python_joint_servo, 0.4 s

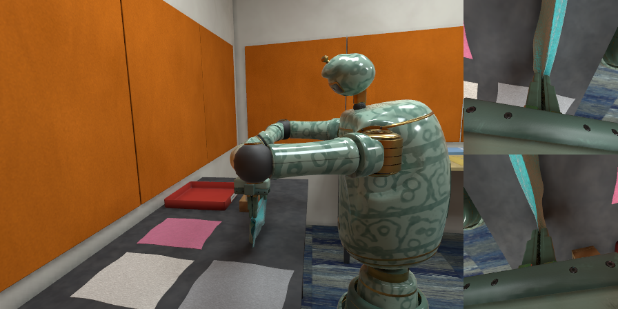R joints 102 31 -95 116 121 -103 29, 429 -94 126, 1 0 -100, 100 -3 1, 2. L joints 102 32 -95 115 121 -103 23, 434 97 126, 0 -1 -100, -100 5 0, 2. Torso joints 257. Base. Camera 244 1041 493, 26 -95 -17, -97 -25 -5
right.servo_j([1.788, 0.543, -1.662, 2.026, 2.104, -1.798, 0.509])
right.gripper.move(0.002)
left.servo_j([1.782, 0.551, -1.655, 2.005, 2.112, -1.796, 0.396])
left.gripper.move(0.002)
torso.move(0.257)
base.move(0.000, 0.000, 0.000)

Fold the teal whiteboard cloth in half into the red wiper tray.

right.servo_j([1.895, 0.529, -1.630, 1.969, 2.197, -1.851, 0.477])
left.servo_j([1.883, 0.551, -1.620, 1.960, 2.197, -1.841, 0.370])
left.gripper.move(0.001)
